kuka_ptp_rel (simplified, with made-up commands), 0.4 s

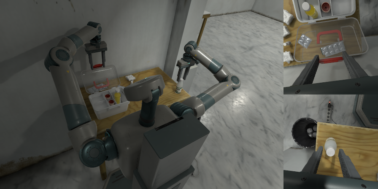R joints 157 87 -131 114 -76 112 -150, 399 -547 133, 0 0 -100, 2 100 0, 48. L joints 125 5 -113 63 129 -91 50, 665 -1 224, 0 0 -100, 2 100 0, 70. Torso joints 458. Base. Camera -324 303 903, 61 -43 -67, -51 -86 9

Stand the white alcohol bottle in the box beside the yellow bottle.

R: PTP_REL {A1 -0.29, A2 0.05, A3 0.11, A4 0.05, A5 -0.12, A6 -0.14, A7 -0.01}
L: GRIP(69.2)
